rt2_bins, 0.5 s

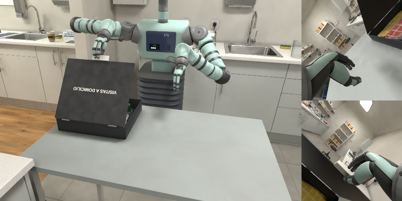R 562 -217 322, 50 -1 -86, 86 -1 50, 22, tips 12 22 105, 18 56 106, 4 56 105. L 462 141 162, 17 0 -98, -98 2 -17, 33, tips 13 -17 105, 18 -62 105, 4 -62 105. Base. Camera 1542 219 598, -89 -17 -43, -19 98 1

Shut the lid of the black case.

0 95 128 98 128 115 128 192 128 128 128 128 128 128 128 128 128 128 128 128 128 128 128 151 128 128 128 128 128 128 128 128 128 128 128 128
